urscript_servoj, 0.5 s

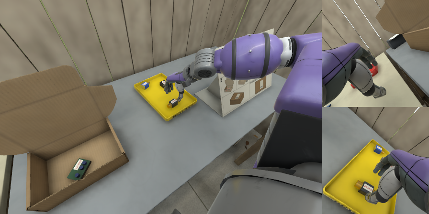R joints 103 99 -95 122 54 -40 44, 417 -414 856, 0 0 -100, 100 -7 0, 55, tips 15 13 124, 21 83 125, 4 83 125, -13 82 122. L joints -7 45 21 122 73 -20 -27, 438 319 842, 54 -18 -82, -78 25 -57, 60, tips 15 -9 124, 22 -84 126, 4 -84 125, -13 -85 122. Torso joints 388. Base. Head -46 48. Camera 154 -56 1265, 46 -48 -75, -72 -69 0
servoj([1.7960, 1.7260, -1.6618, 2.1208, 0.9449, -0.6931, 0.7643]) # right
rq_move(108) # right
set_thumb([0.015, 0.013, 0.124]) # right
set_index([0.021, 0.083, 0.125]) # right
set_middle([0.004, 0.083, 0.125]) # right
set_ring([-0.013, 0.082, 0.122]) # right
servoj([-0.1251, 0.7824, 0.3618, 2.1305, 1.2724, -0.3467, -0.4626]) # left
rq_move(95) # left
set_thumb([0.015, -0.009, 0.124]) # left
set_index([0.022, -0.084, 0.126]) # left
set_middle([0.004, -0.084, 0.125]) # left
set_ring([-0.013, -0.085, 0.122]) # left
set_torso([0.388])
set_base([0.000, 0.000, 0.0000])
set_head([-0.8045, 0.8426])

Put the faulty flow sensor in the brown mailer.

servoj([1.7133, 1.6466, -1.7591, 2.0382, 0.7312, -0.5586, 0.9334]) # right
rq_move(117) # right
set_index([0.021, 0.080, 0.125]) # right
set_middle([0.004, 0.080, 0.125]) # right
set_ring([-0.013, 0.081, 0.122]) # right
rq_move(94) # left
set_index([0.022, -0.085, 0.126]) # left
set_ring([-0.013, -0.086, 0.122]) # left
set_base([0.000, 0.000, -0.0001])
